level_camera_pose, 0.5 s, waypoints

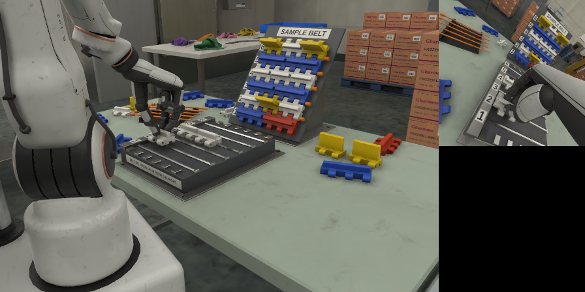R -162 310 919, 3 100 2, 75 -3 66, 6, tips 21 52 176, 34 78 178, 9 80 177, -14 61 80, -31 59 72. Base. Camera 402, -1 37 93, 100 3 0
R460578480503600502575497566006t500500500i500500500m500500500r500500500l500500500 B500500500

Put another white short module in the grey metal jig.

R460580480503600502575497566000t502519493i498489496m499492496l501500501
